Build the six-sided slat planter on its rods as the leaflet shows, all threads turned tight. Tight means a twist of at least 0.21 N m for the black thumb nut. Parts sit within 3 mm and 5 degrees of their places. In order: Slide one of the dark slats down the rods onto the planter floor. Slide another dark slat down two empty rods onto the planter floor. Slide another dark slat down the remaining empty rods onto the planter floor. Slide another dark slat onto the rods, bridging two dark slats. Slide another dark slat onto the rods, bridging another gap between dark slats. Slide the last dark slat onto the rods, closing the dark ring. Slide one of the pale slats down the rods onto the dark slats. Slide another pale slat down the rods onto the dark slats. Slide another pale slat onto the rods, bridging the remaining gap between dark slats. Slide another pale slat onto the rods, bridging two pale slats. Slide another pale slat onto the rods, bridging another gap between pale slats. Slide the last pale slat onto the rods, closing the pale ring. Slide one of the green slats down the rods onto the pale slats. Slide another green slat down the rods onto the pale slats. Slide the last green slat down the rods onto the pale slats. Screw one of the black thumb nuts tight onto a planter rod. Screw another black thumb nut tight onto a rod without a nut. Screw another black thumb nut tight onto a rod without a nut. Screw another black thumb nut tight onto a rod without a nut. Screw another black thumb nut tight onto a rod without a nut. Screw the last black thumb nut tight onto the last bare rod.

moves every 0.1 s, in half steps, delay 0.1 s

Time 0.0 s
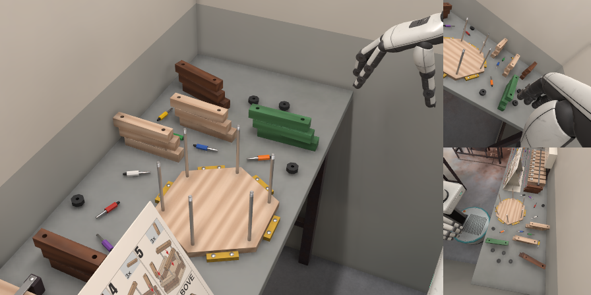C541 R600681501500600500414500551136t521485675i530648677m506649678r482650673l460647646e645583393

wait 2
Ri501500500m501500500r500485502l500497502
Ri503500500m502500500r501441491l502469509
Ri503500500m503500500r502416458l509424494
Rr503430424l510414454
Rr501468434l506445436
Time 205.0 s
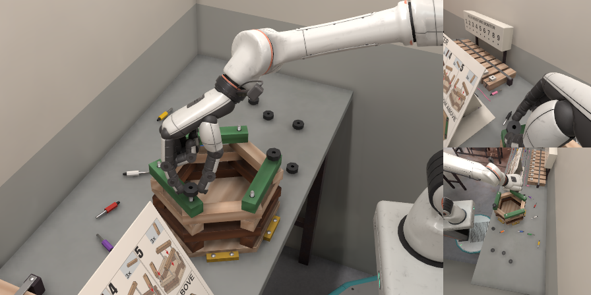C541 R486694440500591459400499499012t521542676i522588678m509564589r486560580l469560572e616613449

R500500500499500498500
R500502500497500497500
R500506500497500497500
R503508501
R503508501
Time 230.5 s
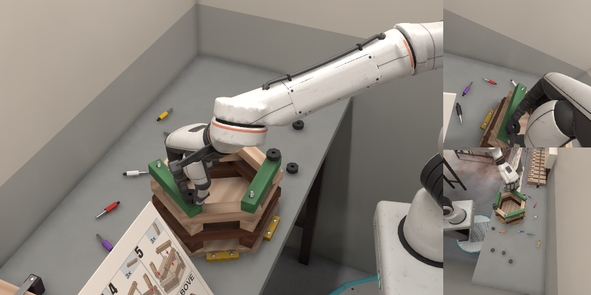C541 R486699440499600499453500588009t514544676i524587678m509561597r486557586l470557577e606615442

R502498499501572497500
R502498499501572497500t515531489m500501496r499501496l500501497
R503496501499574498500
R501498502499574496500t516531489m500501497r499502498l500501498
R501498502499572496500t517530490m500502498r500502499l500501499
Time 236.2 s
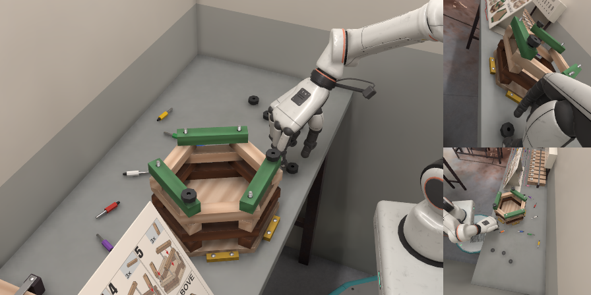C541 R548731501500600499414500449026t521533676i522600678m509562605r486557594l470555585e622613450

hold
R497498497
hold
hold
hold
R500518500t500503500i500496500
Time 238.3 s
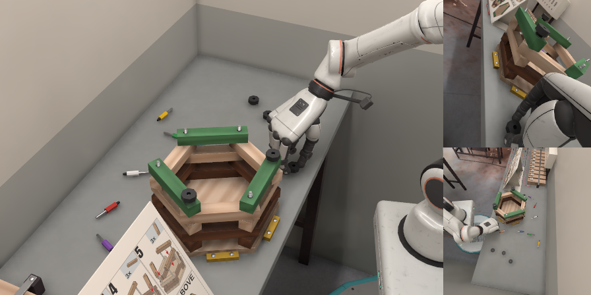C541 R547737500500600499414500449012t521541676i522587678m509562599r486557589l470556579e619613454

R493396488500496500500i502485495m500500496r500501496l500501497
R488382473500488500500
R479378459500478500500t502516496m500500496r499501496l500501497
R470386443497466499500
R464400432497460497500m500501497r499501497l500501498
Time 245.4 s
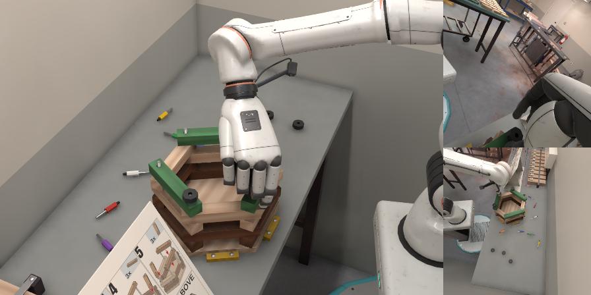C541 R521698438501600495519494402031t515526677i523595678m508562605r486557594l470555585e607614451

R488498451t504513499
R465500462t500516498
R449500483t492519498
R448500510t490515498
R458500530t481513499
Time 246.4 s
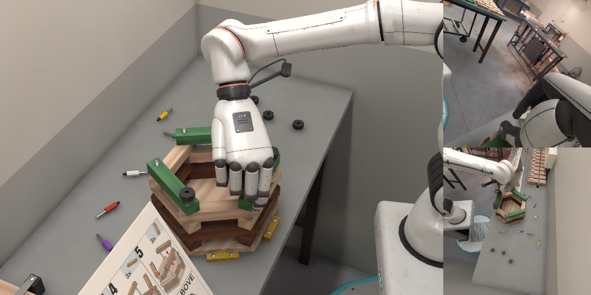C541 R518698438502600494517494402003t536554672i523595678m508562605r486557594l470555585e604615452

R524502483t468482500
R519498487t476493498
R511500502t485501497
R487500522t492506498
R467500531t497509498
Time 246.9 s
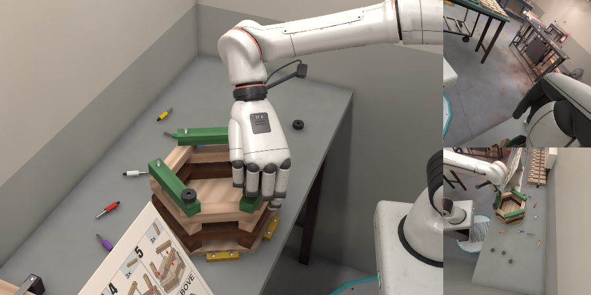C541 R525699438501600495518495402031t503526676i523595678m508562605r486557594l470555585e611614450

R465500521504498500500t505507500
R476502505511498502500t516505502
R482500498t519504503
R486498497t514503502
R491498499
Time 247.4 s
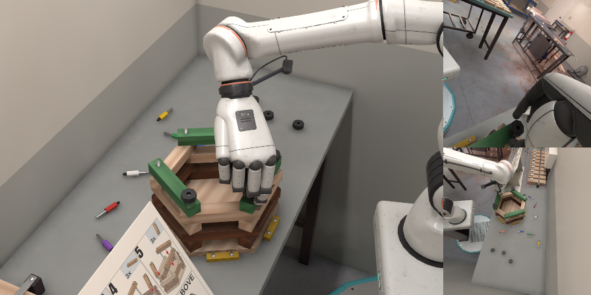C541 R518699442501600500519499402021t514536676i523595678m508562605r486557594l470555585e604615452

hold
hold
hold
R502496495496500499500
R506492487490500497500m499500500
R522494485491500499500
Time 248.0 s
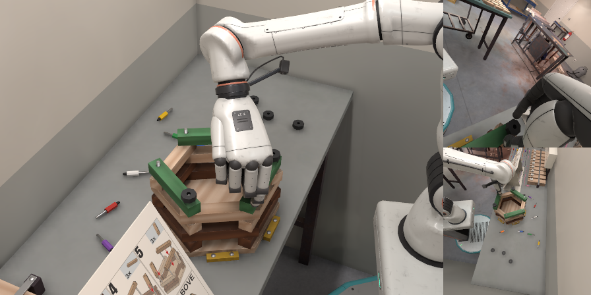C541 R517699440501600497519497402020t521538677i523595678m508562605r486557594l470555585e603615452

R537498484
R536498470t502505499
R522500456t503507499m499500500
R497500452t500510498
R472498459t497510498i501500500
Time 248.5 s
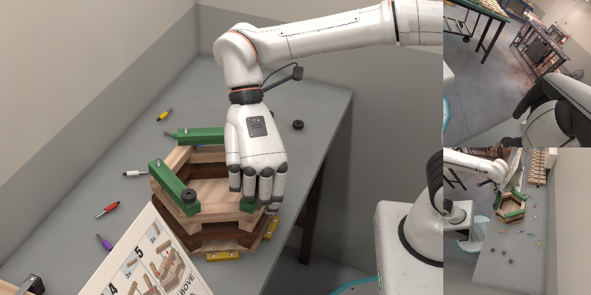C541 R523698434501600495519495402025t525532678i523595678m507562605r486557594l470555585e609614450

R454498480t493507498m499500500
R450502508t492501499
R463502533t493497500i501500500m499500500
R484502549t495493502i500500499m499500500
R509502548t498490502
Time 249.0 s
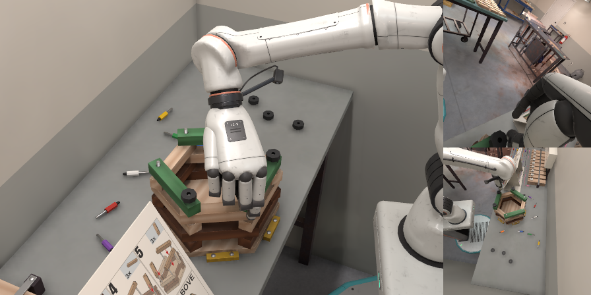C541 R513698433502600495519494402009t519548674i525595678m506562605r486557594l470555585e600616451

R529502538t501489503i500501500m499500500
R544500520t505491502
R546500504t508496501m499500500
R534500507t508500500
R514498516t507504500m499500500
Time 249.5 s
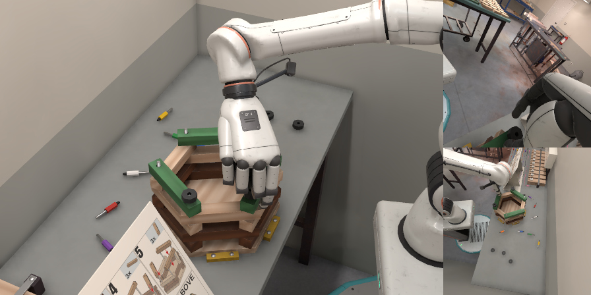C541 R521699439500600494519494402026t519531677i526595678m505562605r486557594l470555585e606615451

R491500516506500500500t503504500
R477502506511502500500t500504500i501500500m498500500
R475502501509500501500t498503500
R483500500
R493498498
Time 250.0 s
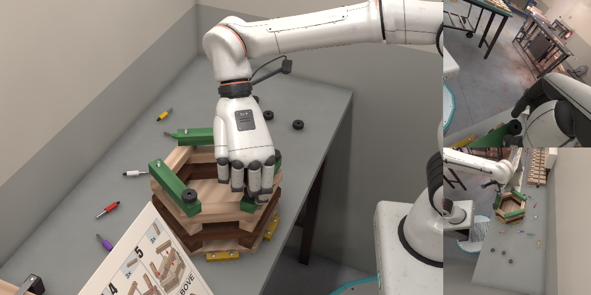C541 R517699442500600500519500402020t522537677i528595678m504562605r486557594l470555585e604615452

Rm499500501
R503498501m498500501
Ri501500500
R503500501500502500500t500504500i500501500
R503498501500504500500t500507500i500499500
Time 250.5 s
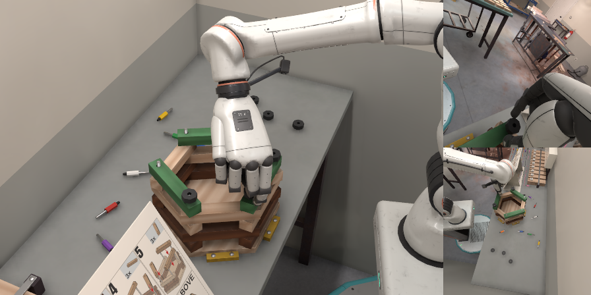C541 R517699441500600500519500402019t521538677i529595678m502561605r486557594l470555585e603615452

R504498501500506500500i500499500
R503498501500514500500t500506500
R503500501500524500500t500501500m499501500
R502500499500544500500t500500499
R504498499500564500500
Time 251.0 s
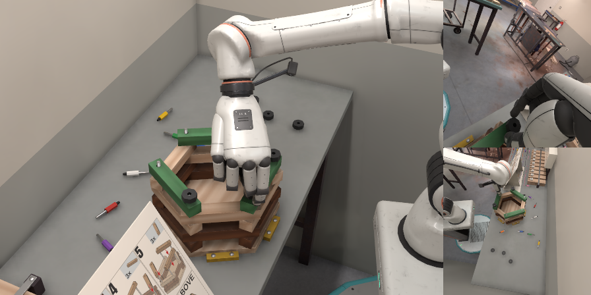C541 R517699442501600500504500400013t521543677i530595678m502562605r486557594l470555585e606615451

R504496501501572502500
R504496501499572503500
R502498499499572504500
R502498499501572504500t501507498i500498498m499500499r500500499l500500499
R502498499501570504500t502517495i502488496m499500496r500500496l501501497
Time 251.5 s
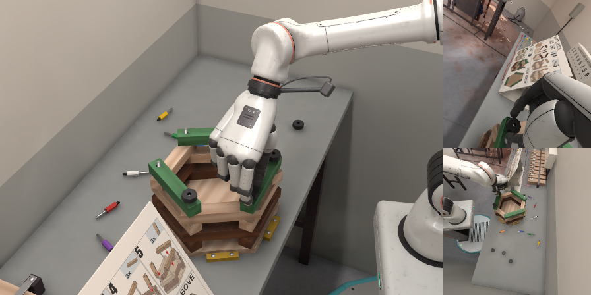C541 R517699441501600500441500419014t521542677i530595678m502562605r486557594l470555585e626613447

R502498499501566502500t503527491i503478492m499499495l501501496
R502496499501562502500t504529490i501478493m501499495r501500496l501501496
R501496497501556504500t506527491i497479493m503499495r501500496l501501496
R501496497501552504500t508526491i493481493m504499495r500501496
R499496498501548502500t511526491m503500495r500501496l500501497
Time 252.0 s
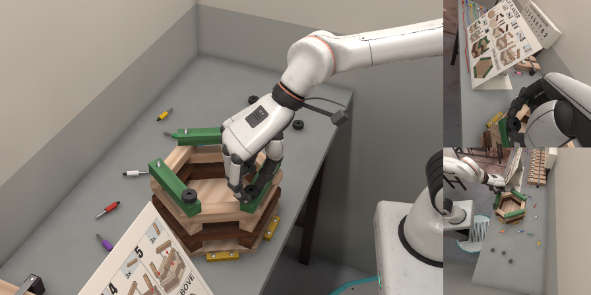C541 R517700442501600499407501464005t515548675i536588676m503561598r486557588l470557579e644615444

R497496499501546502500t512526491i494480493m503500496r500501496l500501497
R498496501503544501500i495480493m502500496r500501496l500501497
R498498501503544501500m502501496r500501496l500501497
R498498501503542501500r499501497l500501497
R498498501503542501500i499478492m501502498r499501497
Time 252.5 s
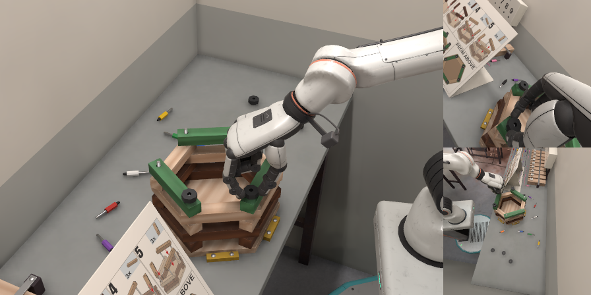C541 R517700441501600499400501506008t520547676i528591677m508561591r486559582l469559574e651617448

R499498503502546499500i499478492m501502498r499502498
R499498503502552499500i500478492m500502498
R499498503502556499500t505527490i500477492r500502499
R499498503502562499500
R499498503502570499500t502527490m501500500
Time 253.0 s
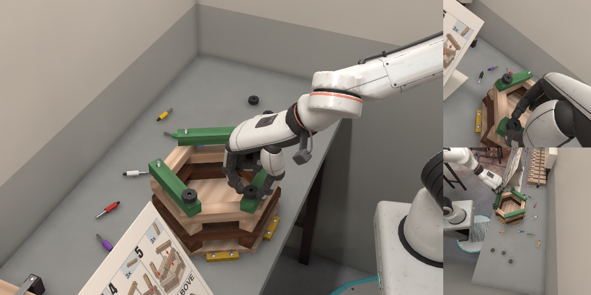C541 R517700441500600498414501551010t523546676i525591677m508564589r486561579l469559572e648616452

R499498503502572499500
R499498504501572497500
R499498504501570497500
R499498503501572497500
R499498504501574497500t502527490
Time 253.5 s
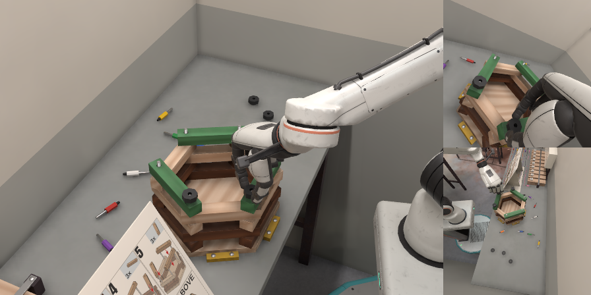C541 R517699442498600499465500594010t521546676i524591677m509564589r486561579l469559572e630613450

R501498504501572496500
R501498504501572496500
R503498503501570496500
R503498503499572498500
R503498503499574498500t503527491
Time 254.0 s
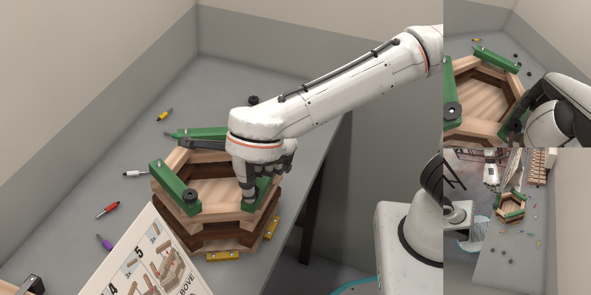C541 R516699442499600501531500595009t518546675i524591677m509564589r486561579l469559572e609614442

R505496502499572496500
R505496502497568497500
R506498500497548499500
hold
hold
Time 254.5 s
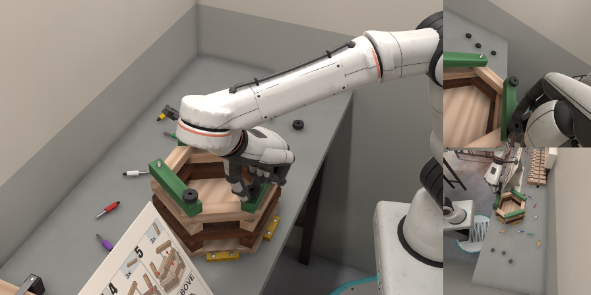C541 R516699442499600502576500565009t514547675i525590676m509564589r486561579l469559572e594618440

R506496498t506522493i501482494
R506494498t502508498i500493498
Rt500499500i500501500
Rt500499500i500501500
R506496498t500499500i500502500
R504498499497500499500t500499500i500502500
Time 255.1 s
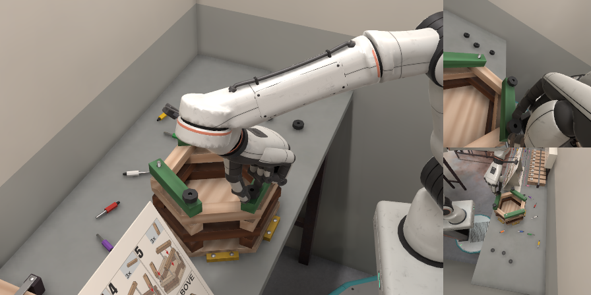C541 R517699442499600501576500565012t514544676i524592677m509564589r486561579l469559572e594618440

hold
R503498501t500498500i500502500
R503496501500496500500
R503498501500478500500t503493500i499503500m500498507r500498506l501497504
R503500501500458500500t505494501i498502501m500499508r500498505l501496505
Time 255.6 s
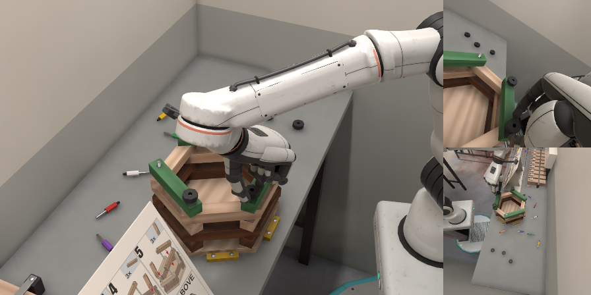C541 R517698442500600500574500568016t514542676i524595677m509564589r486561579l469559572e594618440

R503500501498438501500t506495501i498501501m500500508r500497510l500499506
R503498503498426501500i498500501m500500509r500499506l500499504
R505498502501418502500m500499508r500500505
R503498501501420502500i499500500m500499505r500500503l501500502
R503496501499420503500m500500503r500500503l501500502
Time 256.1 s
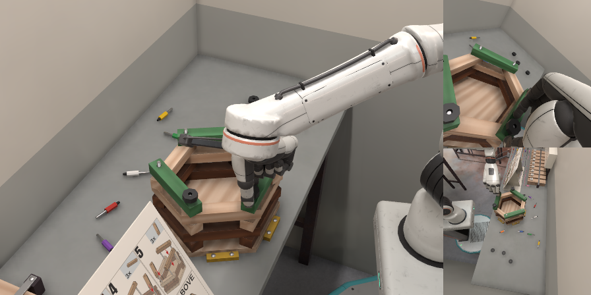C541 R517699442500600500519500598022t521536677i522597678m509561603r486558590l469556580e608614442

R503496501499420503500l501500502
R503496501501418502500r500499502l500500502
R503498501499420503500t501500500l500500503
R503498501499418503500
R503498503499422503500
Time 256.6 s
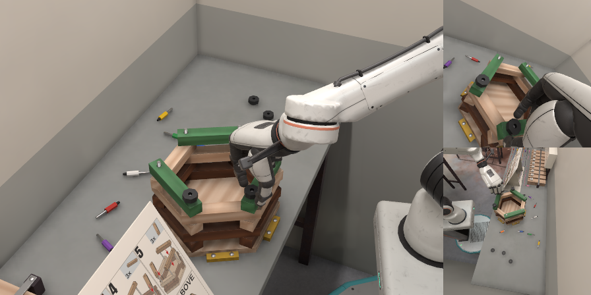C541 R517699442501600499452501588022t521536677i521597678m509561605r486557593l469556583e631613450

R503498503499424503500
R503498503499430503500
R503496501497438503500
R501496502497448503500
R501496502499466503500
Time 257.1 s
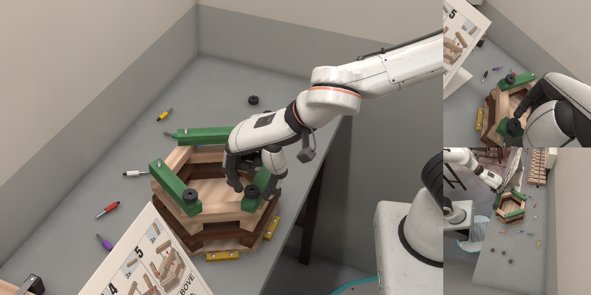C541 R517699442502600499406502534022t521536677i521597678m509561605r486557594l469556584e648616452

R501498502
R501498502499498503500
hold
R501500502t500501500
R501500502500502500500t500505500i500495500
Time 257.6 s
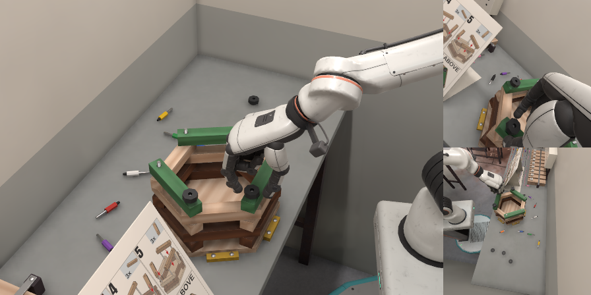C541 R517699442500600499403501524022t521536677i521597678m509561605r486557594l469556584e651617451

R501500502500506500500
R500500500500512500500t500505500i500495500
R500500500500520500500t500504500i500495500
R501500502499534498500t500504500i500499500
R501500502499552498500t500499500i500498500
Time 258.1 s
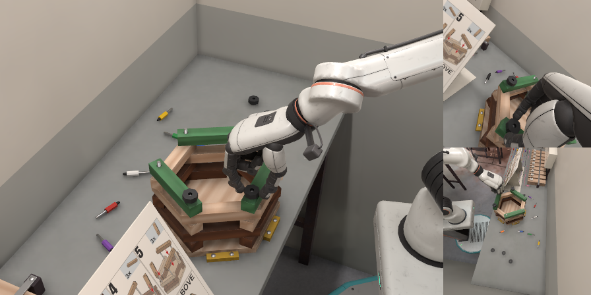C541 R517699442500600499407501536014t522542677i522593679m509561605r486557594l469556584e650617451

R500500500502564499500t501510497i502487496m500500498r500500498l501500498
R500500500502568499500t502522493i504476492m500499495r500500496l501501496
R500500500502570499500t503529490i505470489r500500496
R500498500501572497500m500500495r500500496l501501496
R500498500501570497500m500500495r500500496l501501497
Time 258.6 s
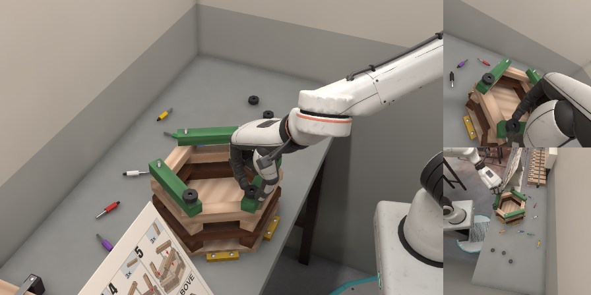C541 R517699442499600499444501583009t520545676i523589678m509561601r486557590l470557581e637614452

R500498500501570497500t506528490r500500496l501501497
R501498502501570497500m500500496r500501496l500501497
R501498502501570496500m500500496r500501496l500500497
R501498502499572496500t508528490m500500496r499501496l500500497
R501498502499570498500m500501496r499501497l500501497
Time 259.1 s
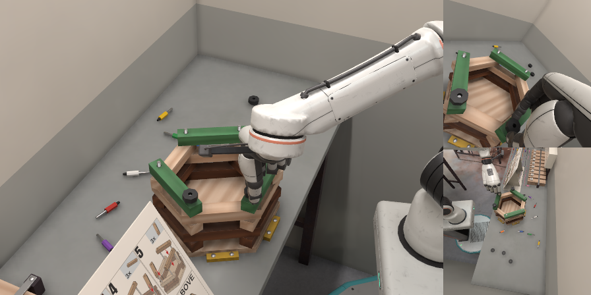C541 R517699442499600499507501600009t518545676i524589678m509561594r487558583l470558576e617613445

R503498501501570497500
R504498501499570496500t513529490i502473490m500502498r500502498l500501498
R504498501499560496500
R503498501500480500500t517528490m500502499r500502499
Rt518529490m500501499r499502499
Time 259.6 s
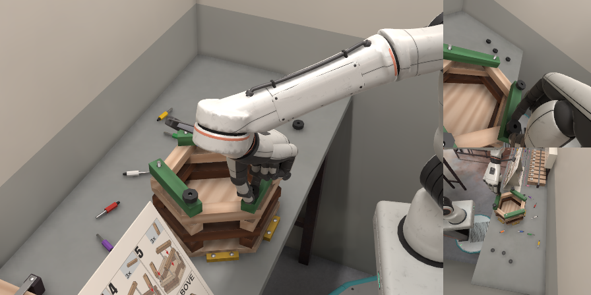C541 R516699442500600500557500582009t512545675i524589677m509563590r486559580l469559572e599617440

hold
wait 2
R503496501t509518495i502484495
Rt501503499i500497499
Rt500499500i500501500
Rt500499500i500501500
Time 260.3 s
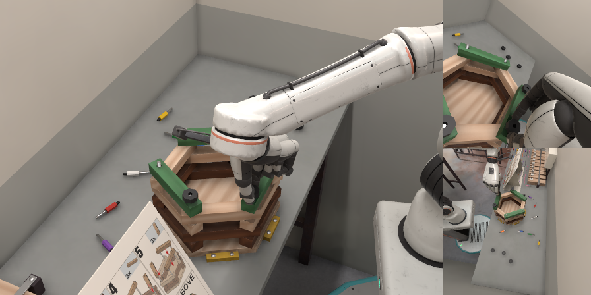C541 R517699442499600500542500591012t517544676i523590678m509564589r485561580l469559572e604615441

Rt501498500i500502500
Rt501498500
R501496502t501498500i500502500
R501480502t502492500i499507500m500498506r500498505l501498504
R499464509500498500500t503493500m500499508l500498504
R485454535500490500500t503494501m500499508r501496506l501497508
